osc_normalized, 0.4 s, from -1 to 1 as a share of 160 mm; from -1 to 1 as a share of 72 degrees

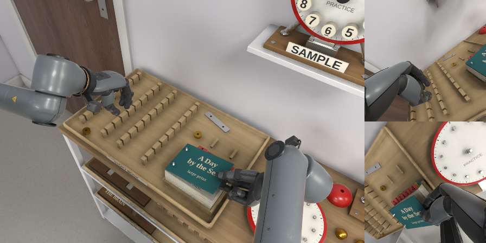R 592 -184 106, -29 92 -26, 13 -23 -96, 0, tips 17 39 123, 24 54 125, 6 52 124, -14 43 56. L 530 116 195, 11 1 -99, -99 -12 -11, 13, tips 17 -32 124, 25 -62 125, 6 -62 125, -13 -40 66. Base. Camera 252 -340 727, 50 43 -75, 67 -74 2

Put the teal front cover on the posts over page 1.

[-0.013, 0.003, 0.005, -0.019, -0.002, 0.000, 0.93, -0.020, -0.121, 0.035, 0.007, 0.079, 0.027, 0.000, 0.059, 0.022, 0.000, 0.000, 0.000, 0.000, 0.000, 0.000, 0.000, 0.000, 0.000, 0.72, 0.000, 0.000, 0.000, 0.000, 0.000, 0.000, 0.000, 0.000, 0.000, 0.000, 0.000, 0.000, 0.000, 0.000, 0.000]
